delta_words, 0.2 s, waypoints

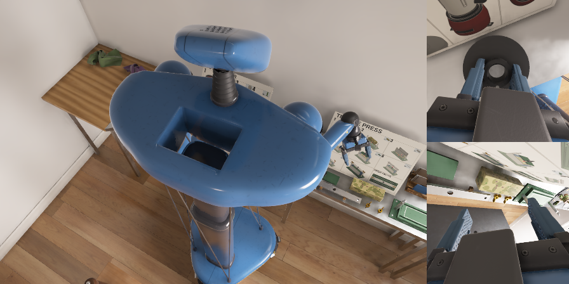R 603 1373 747, 32 86 -40, 94 -26 21, 94. L 0 1486 1014, 34 92 19, 48 1 -88, 43. Base. Camera 1549, -5 85 53, 100 6 0

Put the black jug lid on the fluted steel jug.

R up 4 L right 53 up 127 near 26 tipaway 3 cw 9 tipright 4 close 9 B500500500
